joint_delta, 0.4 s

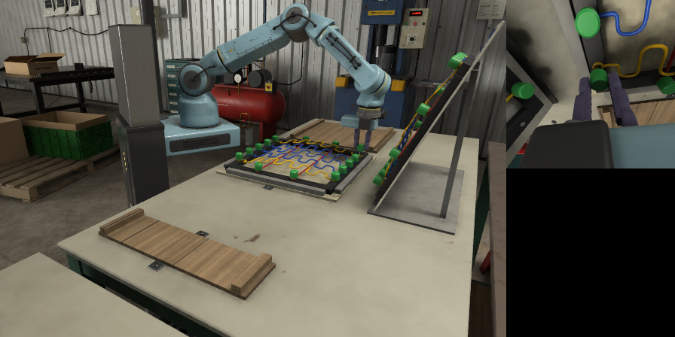R joints 37 58 -32 77 17 63 56, 425 -501 56, 0 0 -100, -51 86 0, 21. Torso joints 545. Base. Camera -365 -1263 375, 43 83 -36, 89 -46 0

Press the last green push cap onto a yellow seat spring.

R502510504500508488501479 B500500500
